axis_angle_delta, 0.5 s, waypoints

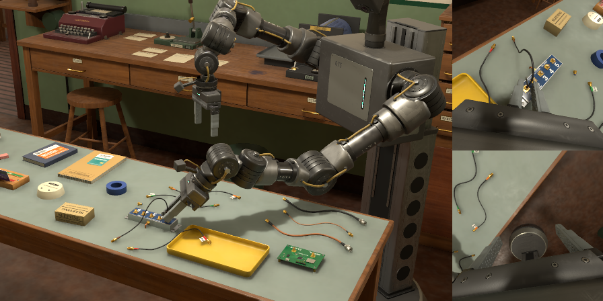R 576 -123 152, 0 0 -100, 0 -100 0, 110. L 818 162 39, 64 -24 -73, -34 -94 1, 17. Camera 1331 1506 849, -41 -82 -40, -90 45 2

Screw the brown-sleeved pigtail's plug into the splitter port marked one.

right position: 0.0 0.0 0.0
left position: 0.0 0.0 0.0; rotation: 0.03 -0.01 1.00 16.9; gripper: 1.5
